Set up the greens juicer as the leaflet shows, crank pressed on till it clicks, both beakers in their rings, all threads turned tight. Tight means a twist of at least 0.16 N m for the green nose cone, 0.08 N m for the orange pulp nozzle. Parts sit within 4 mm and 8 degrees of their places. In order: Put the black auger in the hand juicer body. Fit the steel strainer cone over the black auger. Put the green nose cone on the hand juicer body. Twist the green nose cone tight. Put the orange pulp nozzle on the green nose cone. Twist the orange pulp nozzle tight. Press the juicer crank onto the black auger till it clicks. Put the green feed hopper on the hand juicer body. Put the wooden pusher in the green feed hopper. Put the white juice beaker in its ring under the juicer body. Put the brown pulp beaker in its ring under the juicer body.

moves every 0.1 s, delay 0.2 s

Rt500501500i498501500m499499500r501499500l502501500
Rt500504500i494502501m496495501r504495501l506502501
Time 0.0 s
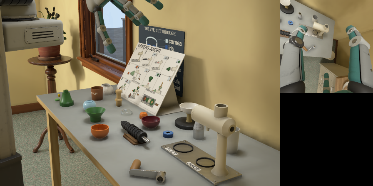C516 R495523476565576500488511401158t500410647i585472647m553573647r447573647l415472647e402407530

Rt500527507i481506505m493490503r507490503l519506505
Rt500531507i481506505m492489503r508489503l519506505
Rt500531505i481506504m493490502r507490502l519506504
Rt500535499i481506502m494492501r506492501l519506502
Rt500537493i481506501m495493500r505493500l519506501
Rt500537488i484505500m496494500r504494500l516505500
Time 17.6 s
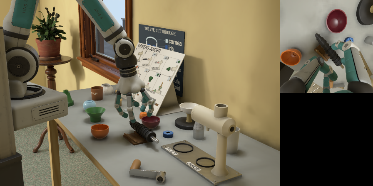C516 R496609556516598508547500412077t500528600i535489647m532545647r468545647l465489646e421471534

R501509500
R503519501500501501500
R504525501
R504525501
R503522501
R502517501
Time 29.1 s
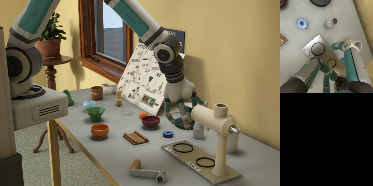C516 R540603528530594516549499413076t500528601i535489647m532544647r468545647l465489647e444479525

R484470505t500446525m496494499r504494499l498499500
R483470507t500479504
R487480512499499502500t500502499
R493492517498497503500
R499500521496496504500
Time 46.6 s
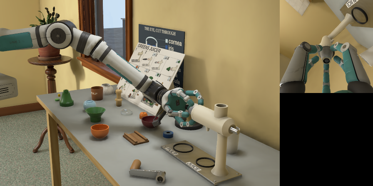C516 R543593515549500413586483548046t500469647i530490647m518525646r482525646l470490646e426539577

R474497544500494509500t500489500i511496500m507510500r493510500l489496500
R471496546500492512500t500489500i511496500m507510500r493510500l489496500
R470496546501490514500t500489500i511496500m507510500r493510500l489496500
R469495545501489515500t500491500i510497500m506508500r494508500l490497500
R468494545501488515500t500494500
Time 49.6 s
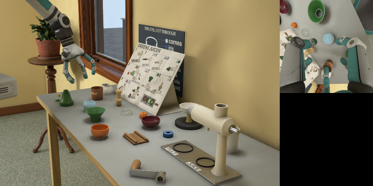C516 R431594634532594493451523584091t500446647i551483647m531543646r469543646l449483646e349469592

R487507511501494507500
R485509511501493508500
R481512514501491509500
R478516517501489511500
R477518518501488512500
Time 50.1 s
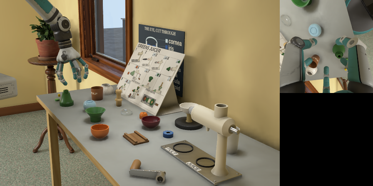C516 R421600642517598498436513576091t500446647i551483647m531543646r469543646l449483646e352470594

R482515515501490510500
R487510510501494507500
R493505504501497504500
hold
R500499499
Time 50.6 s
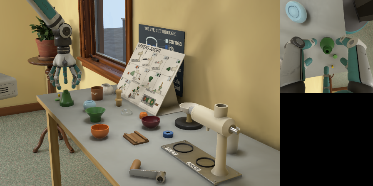C516 R411607650501600500424501564091t500446647i551483647m531543646r469543646l449483646e358472601

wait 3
R501499498
R501500498
R501500498
hold
hold
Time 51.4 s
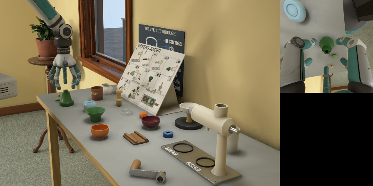C516 R411607650500600500423500564091t500446647i551483647m531543646r469543646l449483646e359472602

hold
R499509499t500504500i497501500m498497500r502497500l503501500
R499520499t500505500i495502500m497496500r503496500l505501500
R499526498t500505500
R500528498t500504500i495502500m497496500r503496500l505501500
R500528498t500504499i494502499m496495499r503495499l506502499
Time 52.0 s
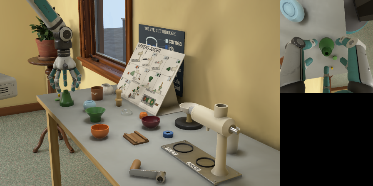C516 R411612650500600500423500564087t500449647i550484647m530542647r470542646l450484646e361473604

R499526499t500513497i483505495m489485496r511485496l517506496
R499522499t500501500i499500500m500499500r500499500l500501500
R500517499t500497501m503503501r498503501l497499501
R500510499
Ri504499501
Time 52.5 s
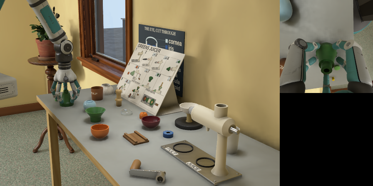C516 R411626650500600500423500564062t500460645i537488644m522531645r477531644l463488644e370478612

hold
Rm500501500
Rt500502500i498501500m499499500r501499500l501500500
Rt500505500i495502500m497496500r503497500l504501500
hold
Rt500505500i495501500m497496500r502497500l504502500
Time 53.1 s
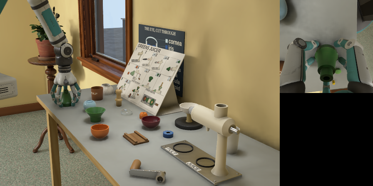C516 R411629650500600500423500564077t500453647i544486647m528538646r473537646l456486646e372480614

Rt500505500i495501500m497496500r502496500l504502500
Rt500505500i495501500m497496500r502496500l504502500
Rt500505500i495502500m497496500r502497500l504501500
Rt500500499i499500500m500501500r500501500l504501500
Rt500504499i494502498m497495499r503496499l505501499
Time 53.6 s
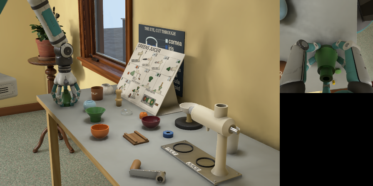C516 R411629650500600500423500564063t500461647i537488647m523532647r476532646l462488646e372480614

Rt500508497i488504496m493490496r507491497l510503497
R500497499t500512496i483505494m490485494r510486495l515505495
R500487499i484505494
R500478498
R499475498r509488495
R499478499
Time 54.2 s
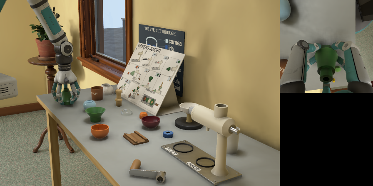C516 R411626650500600500423500564060t500463646i535488647m522531646r477531646l463488646e370479612

R500487499
hold
R500499499
hold
R501498498499499500500
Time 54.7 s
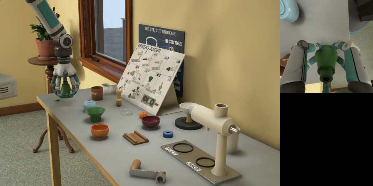C516 R411619650500600500423500564060t500463646i535488647m522531646r477531646l463488646e365475607

R508494491496497499500
R517490482493494499500
R526485474490492498500
R531482469487490498500
R533481467486489498500
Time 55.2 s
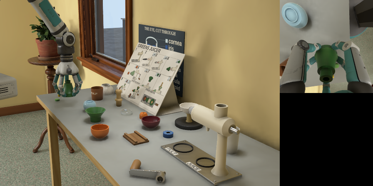C516 R416616645501600493419505559060t500463646i535488647m522531646r477531646l463488646e365475607

R534482466485488498500
R535483465485488499500
R535484465485488500500
R535485464485488501500
R535486464485488501500
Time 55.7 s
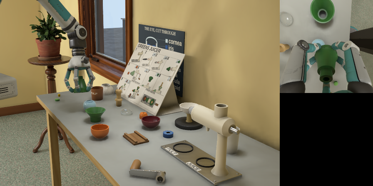C516 R435606627508595469409520537060t500463646i535488647m522531646r477531646l463488646e369476605

R536487464485488502500
R536487464485488502500
R535488464485488502500
R535489464485488503500
R536491464485489504500
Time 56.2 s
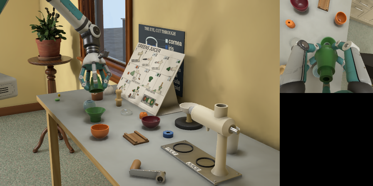C516 R455599608515584447403523510060t500463646i535488647m522531646r477531646l463488646e377479605

R536492464485489504500
R536492464485488504500
R536493463485489504500
R536494463485489505500t500510497i485506495m492486495l514505495
R536495463485489505500
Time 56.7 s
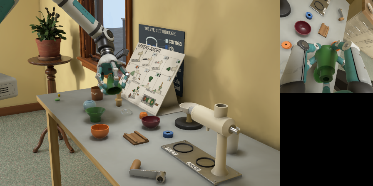C516 R473594590521570431402516487060t500463646i535488647m522531646r477531646l463488646e387485604

R536496463485490505500
R535497463485490505500
R536498463484490505500
R536498463484490505500
R536500463484490506500
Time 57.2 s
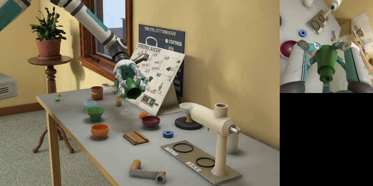C516 R495591568530549418406499465060t500463646i536488647m522531646r477531646l463488646e400494600

R535500463484491506500
R535501462484492505500
R535502462484492505500
R535504462483492505500
R536505462483492505500
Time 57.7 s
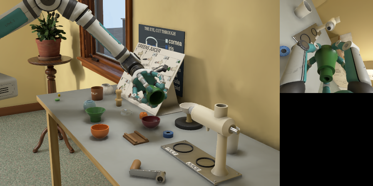C516 R515591548539528412414477455060t500463646i536488647m522531646r477531646l464488646e412507594

R536506462483493505500
R534505462483494505500
R529505464487495504500
R524503468492496502500
R517501473496498501500
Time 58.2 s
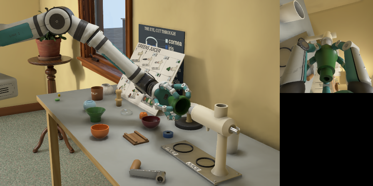C516 R535593528547504412422456456060t500463646i536488647m522531646r477531646l464488646e423527585

R511500479498499500500
R506499489
R501499497
hold
hold
